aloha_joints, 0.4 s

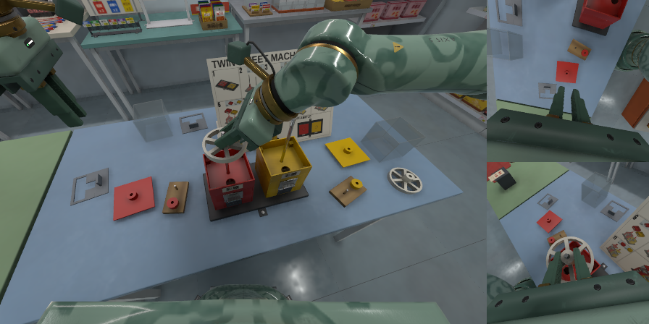R joints 111 32 -92 124 -111 56 7, 426 39 239, 17 65 -74, 97 -26 0, 22. L joints 146 61 -113 116 -104 118 -62, 418 291 301, -1 0 -100, -96 -27 1, 14. Torso joints 254. Base. Head 0 54. Camera 175 0 499, 59 0 -81, 0 -100 0
[2.548, 1.059, -1.976, 2.027, -1.812, 2.064, -1.074, 0.13, 1.932, 0.566, -1.598, 2.158, -1.935, 0.985, 0.115, 0.20, 0.254, 0.000, 0.000, 0.000, 0.001, 0.941]

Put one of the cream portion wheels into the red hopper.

[2.550, 1.059, -1.976, 2.027, -1.811, 2.066, -1.075, 0.13, 1.820, 0.562, -1.705, 2.170, -2.120, 0.891, 0.200, 0.01, 0.254, 0.000, 0.000, 0.000, 0.001, 0.941]
